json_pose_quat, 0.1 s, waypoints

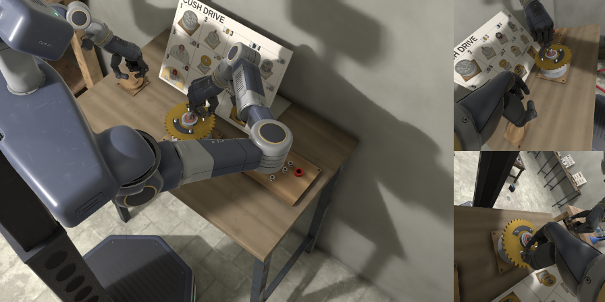R 437 -8 131, 4 5 -100, -79 61 0, 5, tips 17 32 124, 16 60 125, 7 45 63, -10 43 56, -22 42 51. L 362 225 151, -16 -21 -96, -79 62 -1, 6, tips 18 -31 106, 18 -62 108, 6 -43 74, -10 -40 66, -21 -39 60. Base. Camera -115 -685 1226, 39 40 -83, 72 -69 0
{"right": {"position": [0.437, -0.008, 0.131], "rotation": [0.030, -0.439, 0.898, 0.015], "gripper": 0.005, "thumb": [0.017, 0.032, 0.124], "index": [0.016, 0.060, 0.125], "middle": [0.007, 0.045, 0.063], "ring": [-0.010, 0.043, 0.056], "little": [-0.022, 0.042, 0.051]}, "left": {"position": [0.362, 0.225, 0.151], "rotation": [0.118, 0.433, -0.891, 0.061], "gripper": 0.006, "thumb": [0.018, -0.031, 0.106], "index": [0.018, -0.062, 0.108], "middle": [0.006, -0.043, 0.074], "ring": [-0.010, -0.040, 0.066], "little": [-0.021, -0.039, 0.060]}, "base": [0.000, 0.000, 0.000]}

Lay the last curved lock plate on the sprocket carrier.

{"right": {"position": [0.436, -0.008, 0.132], "rotation": [0.027, -0.435, 0.900, 0.013], "gripper": 0.000, "thumb": [0.018, 0.047, 0.119], "index": [0.018, 0.046, 0.120], "middle": [0.007, 0.044, 0.063], "little": [-0.022, 0.042, 0.050]}, "left": {"position": [0.362, 0.224, 0.151], "thumb": [0.018, -0.031, 0.107]}, "base": [0.001, 0.000, 0.000]}
